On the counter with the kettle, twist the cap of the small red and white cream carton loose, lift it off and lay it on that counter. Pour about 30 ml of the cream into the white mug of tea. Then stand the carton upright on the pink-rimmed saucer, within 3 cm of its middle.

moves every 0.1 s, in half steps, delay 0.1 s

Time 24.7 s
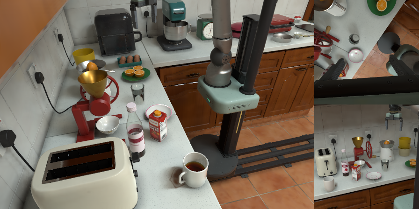C536 R484561489499600500565501576110e568522515

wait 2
R501500498500502500500
R500502496500506500500
R498504493500510500500
R498506493499512502500
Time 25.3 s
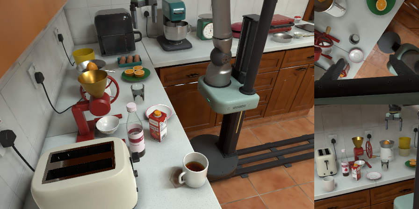C536 R484561488499600500567501574110e568522515

R499506491499516502500
R498506488499522502500
R498508484499526502500
R498510482499528502500
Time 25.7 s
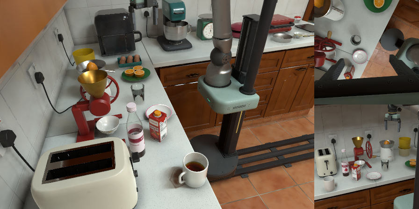C536 R483563486498600500577502563110e568522515

R499512480499530504500
R498514478497534503500
R498512478497538503500
R499514476497540503500
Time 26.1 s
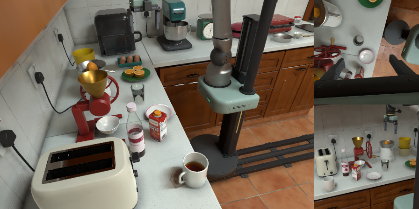C536 R483565481495600499590505543110e569522514

R498514471497542503500
R501516470495546502500
R502518468495548502500
R503516467495550502500e497500503
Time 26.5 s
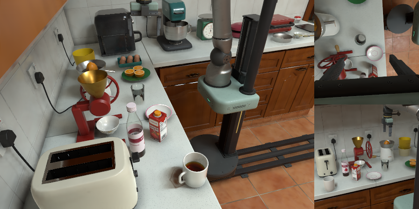C536 R483569475493600498599507510110e568522513

R501518464492552503500
R502518468492554503500
R507518462490556503500
R507518462490558503500
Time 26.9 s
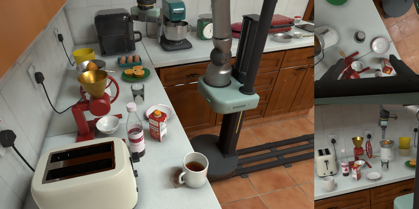C536 R483572468490599497596509475110e568522513

R507518462489558500500
R509518461489558500500
R509520461487558499500e497500503
R511520461487560501500e499500504
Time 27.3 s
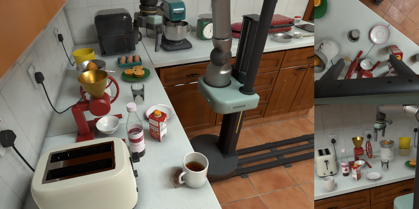C536 R485577458487599494573506432110e568522512

R510518463486560499500
R516518459486558499500
R515518461486558499500
R515516461484558498500
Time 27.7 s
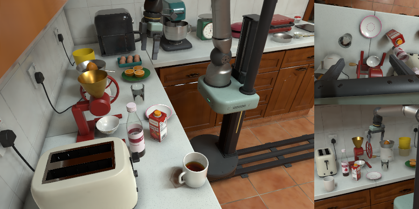C536 R487581450483598490535497406110e568522512

R517516462483558495500e497500501
R517516464483556495500e497502503
R515516467485554494500e498502499
R520514465485552494500e499500497
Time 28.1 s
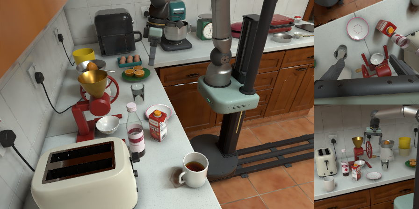C536 R491585442481597486493484402110e568522512

R520514465483552493500
R519514469483550493500
R519512469483546493500
R518510471486544492500
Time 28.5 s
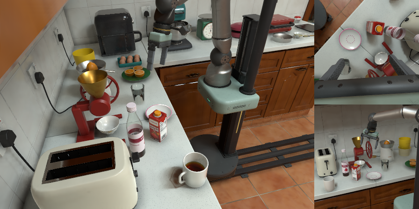C536 R495588434480596482456474414110e568522511

R519510475486542492500e497500501
R519512475486538492500e497500503
R517510479488536493500e499500502
R515508478488532493500
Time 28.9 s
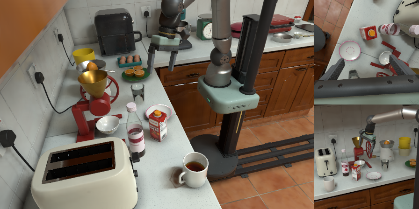C536 R499590429479595478430470435110e568522511

R514508482490528494500
R515506484490526494500
R512506485491524494500
R510504487493520495500
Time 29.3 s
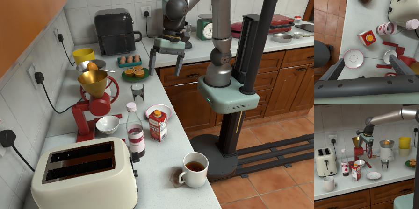C536 R502592424478594475417469454110e568522511

R508504490493516495500
R507504492495512496500
R507502494497508497500
R504502495498506499500
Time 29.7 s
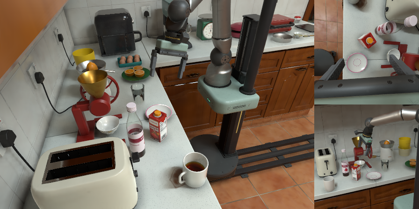C536 R504592423478594474411470465110e569522510

hold
hold
hold
R496508494501504496493e473506498
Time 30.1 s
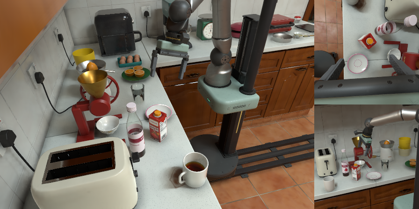C536 R504593422478594474410470468110e569522510

R490520487506510491480
R481530482509516488500
R484536476510520487486
R481542473511524487500
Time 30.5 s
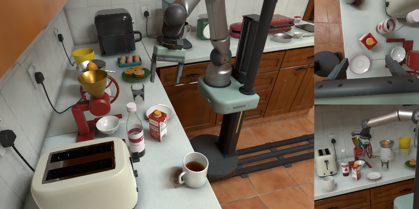C536 R502597419482596480406477475077e560524508

R479546470512524485485
R479548470513524484500
R479548472513524484487
R481550473510522487500
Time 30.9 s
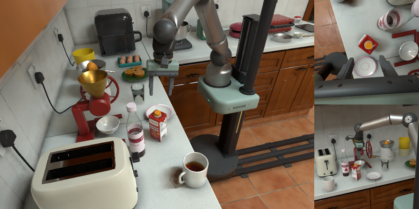C536 R497608413492599492401491491049e544532498

R484550474509520488494
R488540482508516490500
R491532486505510493500
R494516493501506496500
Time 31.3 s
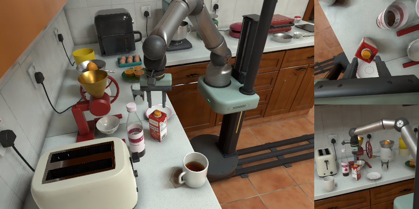C536 R494617408500600499400500505042e535540489

R499504497
hold
hold
R501514503500500500470
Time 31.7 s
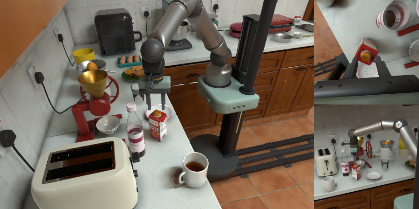C536 R494619407501600499400501506042e533542487

R502526505
R501526503
R499522502
R502522501
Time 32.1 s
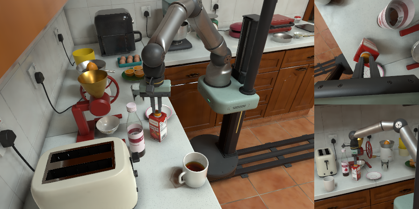C536 R494623408501600499400501506012e533542487

R501526503
R501528503
hold
hold
R501534503e486512499
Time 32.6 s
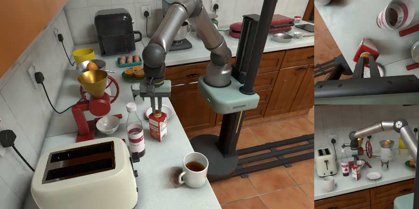C536 R494623408500600498400500506012e533542487

R501540503
R501546503
R502550501503498497500
R501550503503492497500
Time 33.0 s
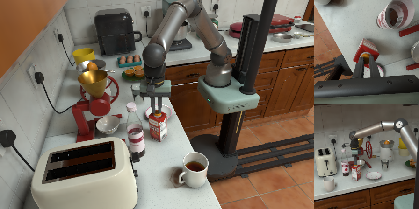C536 R494623408499600498400499506012e532542487

R501550503503484497500
R501550503503478497500
R501550503503478497500
R501550503503476497500
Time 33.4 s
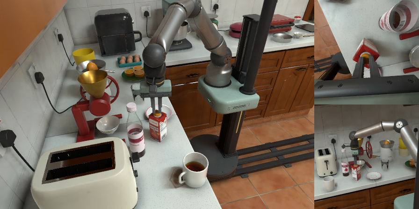C536 R494623408499600498400499496012e532543487

R501550503503474497500
R501550503503470497500
R501550503503468497500
R501552503503464497500
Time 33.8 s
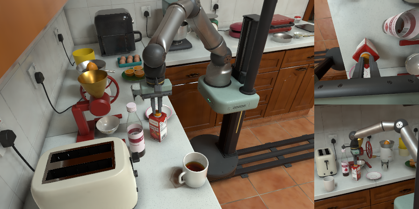C536 R494623408499600498403499478012e531543488

R501552503503460497500
R501552503503460497500e473518502
R501550503503462497500e473518502
R500546504503462497500e478516502
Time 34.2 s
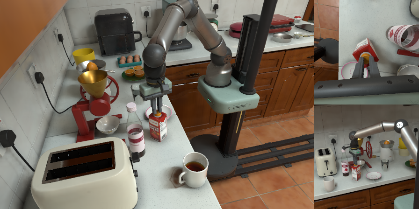C536 R494623408499600498412499452012e529544489

R500540504503462497500e482516502
R500530504503468497500e484512502
R500518504503478499500
R500506504503488499500
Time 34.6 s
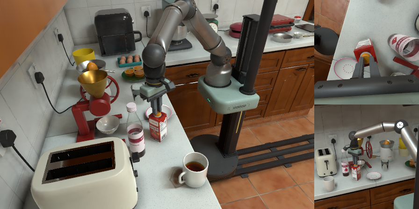C536 R494623408500600499426499432012e527545490

R500498504
R499496502
R500496500
hold
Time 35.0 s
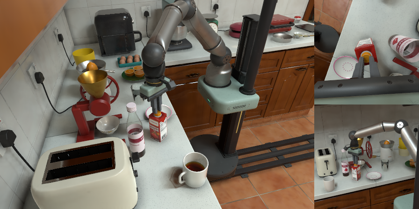C536 R494622408500600500429500430012e527545490

hold
R500500500500500500528
hold
hold
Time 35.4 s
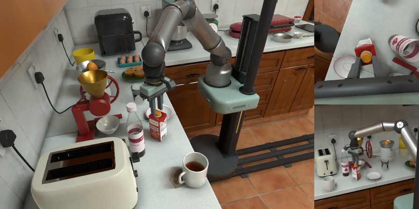C536 R494622408500600500429500430039e527545490

R500502500
R500504500
R500514500
R502522501
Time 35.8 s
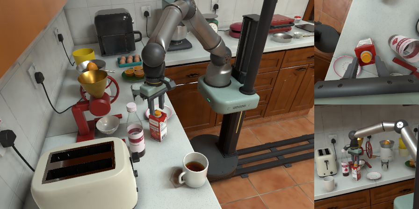C536 R494623408500600500429500430040e527545490

R503516499
R501506498
hold
R499502502500500500460
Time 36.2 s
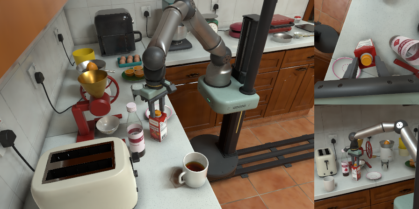C536 R494625408500600500429500430040e526546490

hold
R500500500
hold
R500502500
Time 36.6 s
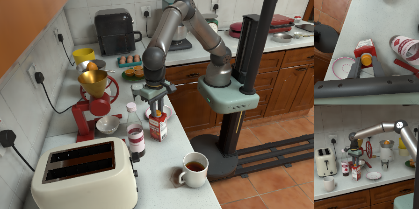C536 R494625408500600500429500430026e526546490

R500512500
R500524500500492500500
R500526500501458498500
R500526500501420498500e471522508
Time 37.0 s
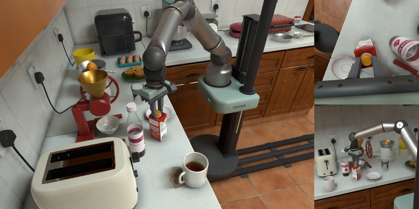C536 R494625408500600500433500426026e526546490

R500526500500402500500e467526513
R500526500500398500500e468526511
R500526500503398499500e468526509
R499526502503398499500e468526509
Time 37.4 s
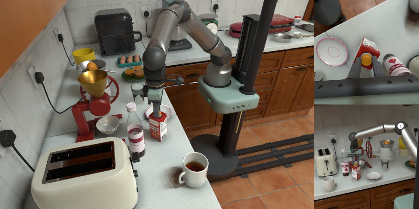C536 R494625408500600500499500400026e521549492

R499526502501398498500e470528512
R499526502501398498500e470530512
R499526502502398501500e470530510
R499526502502398501500e470530510
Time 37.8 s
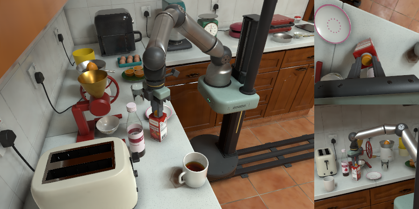C536 R494625408500600500568500426026e516554494

R499526504501398498500e470532510
R499526504503398499500e471532508
R499526504502398501500e471534508
R499526504502398501500e473534509
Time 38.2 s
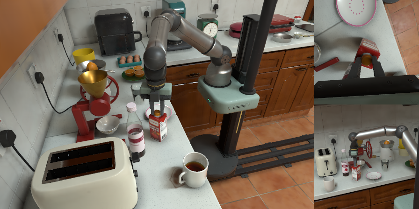C536 R494625408499600500599501484026e511559496

R497526503503398499500e474534505
R497526503503398499500e474534505
R497526503502398501500e476536506
R497526503502398501500e476536506
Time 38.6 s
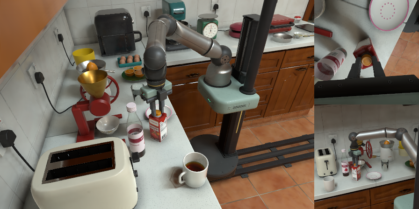C536 R494625408499600499577501564026e506565497

R497526503502398501500e477536504
R495526502500398500500e479536505
R495526502500398500500e480536503
R496526500502398501500e481534503
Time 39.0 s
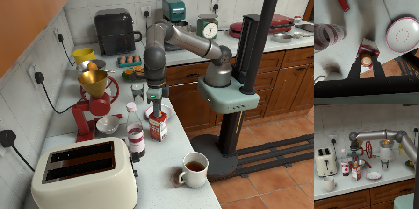C536 R495625408500600499511501599026e503571498

R496526500502398501500e482534502
R496524500500406500500e484532502
R496510500500440500500e490518503
R496494500e499502502
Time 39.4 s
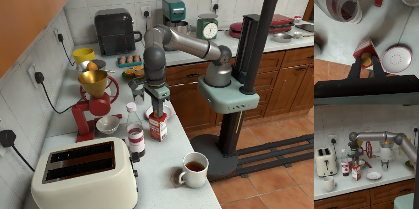C536 R495625408500600499445501583026e500576498

R496478500e504492500
R499468502
R500478500
hold
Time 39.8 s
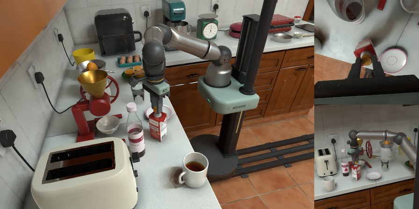C536 R494620408500600499441501581026e501575498

hold
hold
R508502490500492500500
R514500480500484500500
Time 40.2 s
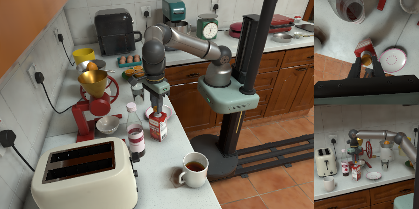C536 R494620408500600499441501581026e501574498

R521498469500476500500
R524498462500472500500
R528500457500468500500
R531500454500466500500e511514455
